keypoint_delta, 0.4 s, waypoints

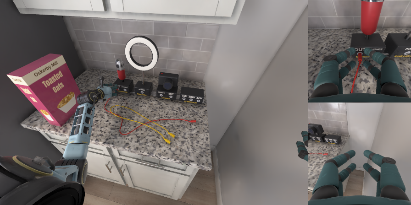R 446 333 196, 10 32 94, 99 -7 -8, 18, tips 19 -17 131, 19 17 131, -19 17 131, -19 -17 131. L -249 480 642, 24 39 89, 97 0 -26, 18, tips 18 17 131, 19 -17 131, -19 -17 131, -19 17 131. Base. Camera 554, 0 68 73, 100 0 0

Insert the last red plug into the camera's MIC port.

R500500499495500501504499501t500500500i500500500m500500500r500500500 L484454431500500499500500500t500500500i500500500m500500500r500500500 B500500500
